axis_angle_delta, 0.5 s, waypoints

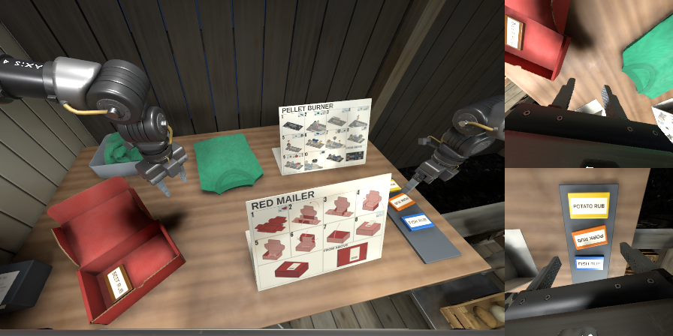R 535 -588 132, 0 0 -100, 40 -92 -1, 110. L 459 223 231, 1 0 -100, 82 -57 1, 50. Base. Head 0 48. Camera 129 0 666, 67 0 -74, 0 -100 0

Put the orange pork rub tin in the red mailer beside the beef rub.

right position: -0.2 -0.3 -10.4; rotation: -0.31 -0.95 0.02 0.4
left position: 0.0 0.0 0.0
base: 0.0 0.0 0.0
